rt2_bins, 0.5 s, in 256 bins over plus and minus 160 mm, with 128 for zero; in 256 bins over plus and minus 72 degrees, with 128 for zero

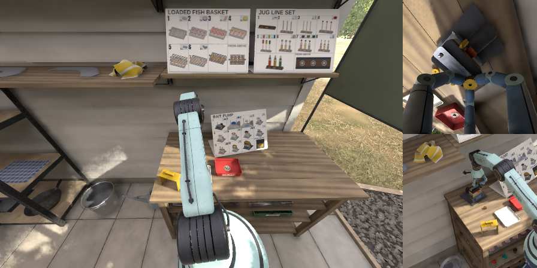R 37 -662 123, 0 1 -100, -86 -50 0, 22, tips 0 -19 133, 17 9 133, -16 9 133. Base. Head -90 38. Camera -26 124 718, 0 -79 -61, -100 0 0

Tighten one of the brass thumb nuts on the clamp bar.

0 128 128 128 128 128 116 248 128 134 124 120 123 122 136 123 122 128 128 128 128 128
